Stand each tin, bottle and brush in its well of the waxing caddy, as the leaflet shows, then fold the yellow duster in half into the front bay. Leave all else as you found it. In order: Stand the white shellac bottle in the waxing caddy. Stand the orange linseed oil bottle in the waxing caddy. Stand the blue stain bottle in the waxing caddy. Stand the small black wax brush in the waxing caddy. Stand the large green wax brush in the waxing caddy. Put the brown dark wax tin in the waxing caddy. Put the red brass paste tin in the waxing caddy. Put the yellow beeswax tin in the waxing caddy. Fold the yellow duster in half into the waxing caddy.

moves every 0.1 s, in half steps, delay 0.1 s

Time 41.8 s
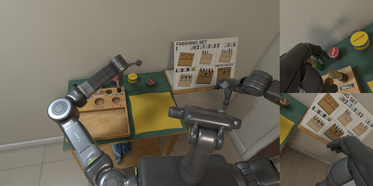C549 R601654384500600500492500600096t515488623i521606624m504606625r487607622l472604602e663606308 L475675430500600500534500406059t515491624i524417625m506416625r490460564l479461558e434645346

L446498514500518500500r500500502l500500502
L435502526500524500500
L426504539500530500500
L424502546500532500500
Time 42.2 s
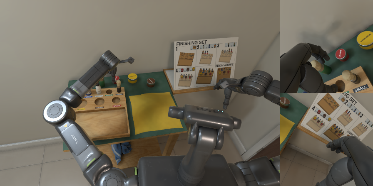C549 R601654384500600500492500600096t515488623i521606624m504606625r487607622l472604602e663606308 L464676433499600500521500402059t515491624i524417625m506416625r490460566l478461560e430647343

L425500547502532499500
L431500545502528499500
L449500532501520502500
L469500519501512502500
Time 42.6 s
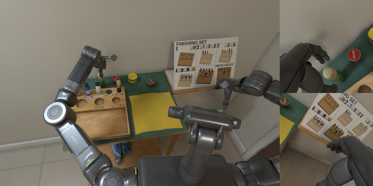C549 R601654384500600500492500600096t515488623i521606624m504606625r487607622l472604602e663606308 L448677444500600499498499400059t515491624i524417625m506416625r490460566l478461560e432649346

L487498506
hold
hold
L503510497t500494500i500505500m500505500e499498498
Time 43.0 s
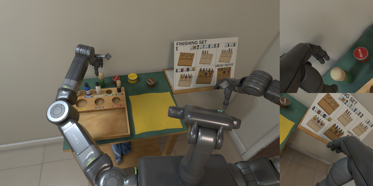C549 R601654384500600500492500600096t515488623i521606624m504606625r487607622l472604602e663606308 L447676445500600500496500400059t515491624i524417625m506416625r490460566l478461560e433649346

L507526499
L509542498t500495500i500505500m500505500
L507554496t500496500i500505500m500505500
L503558497t500496500i500505500m500505500
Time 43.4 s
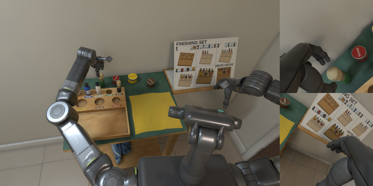C549 R601654384500600500492500600096t515488623i521606624m504606625r487607622l472604602e663606308 L448685445500600500496500400047t515485624i524423625m506423625r490460566l478461560e432652345

L502556499t500496500i500505500m500505500
L499548498t500496500i500505500m500505500
L500536497t500496500i500504500m500505500
L500518497t500496500i500505500m500505500
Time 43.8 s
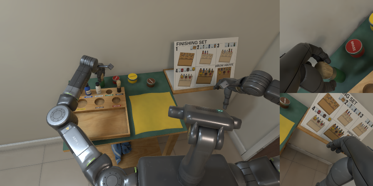C549 R601654384500600500492500600096t515488623i521606624m504606625r487607622l472604602e663606308 L448694445500600500496500400037t515480624i524429625m506428625r490460566l478461560e430657344

Lt500496500i500504500m500505500
Lt500496500i500505500m500505500
Lt500497499i499501499m500502499
Lt501489498i499504499m500504498r500500498l501499498
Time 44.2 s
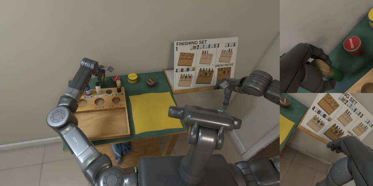C549 R601654384500600500492500600096t515488623i521606624m504606625r487607622l472604602e663606308 L448696445500600500496500400031t515479625i524433625m506433626r490460566l478461560e430657344

Lt501481495i499507498m500507496r500500497
Lt501479495i499509498m499509497r500500497l501500497
Li499510498m499510497r500500497l501500497
Lr500500497
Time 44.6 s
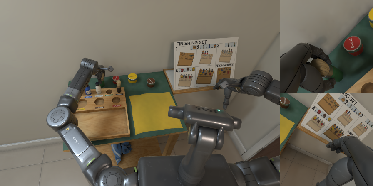C549 R601654384500600500492500600096t515488623i521606624m504606625r487607622l472604602e663606308 L448696445500600500496500400028t515476624i524432625m506433625r490460562l479461556e430657344

L502486499m500511496r500500497l500500498
L503472497r500500497l500500498
L511452491500502500500
L524444482500508500500m500510496r500499497l500499498e497474497
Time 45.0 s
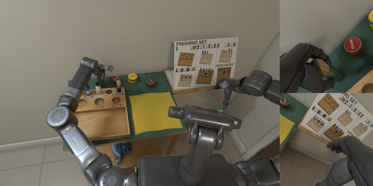C549 R601654384500600500492500600096t515488623i521606624m504606625r487607622l472604602e663606308 L448693444500600500496500400028t515476624i524433625m506433625r490460559l479461554e430656344

L539456472500518500500e491480489
L552474462500530500500
L554490455500536500500r500499499l500499499
L547494453500536500500
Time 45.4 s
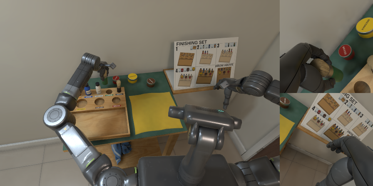C549 R601654384500600500492500600096t515488623i521606624m504606625r487607622l472604602e663606308 L457685439500600500481500402028t515476624i524433625m507433625r490459557l479460552e428653342

L529498447500532500500
L510498447500526500500r499499499l500499499
L498504457500518500500
L498508476
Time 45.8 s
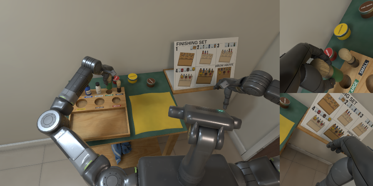C549 R601654384500600500492500600096t515488623i521606624m504606625r487607622l472604602e663606308 L462686429499600501461500408028t515476624i524433625m507433625r490458556l478458551e423655336

L499508490
L502502496499500498500
hold
hold
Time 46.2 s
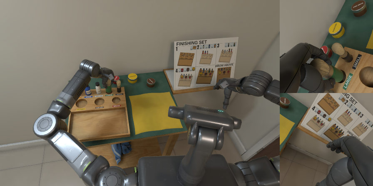C549 R601654385500600500492500600096t515488623i521606624m504606625r487607622l472604602e663606308 L462687427500600500459500409028t515476624i524433625m507433625r489457556l478458551e422656335

L500498497
L500502497499500498500
L499504496500500497500
L497506497500500497500
L499508498
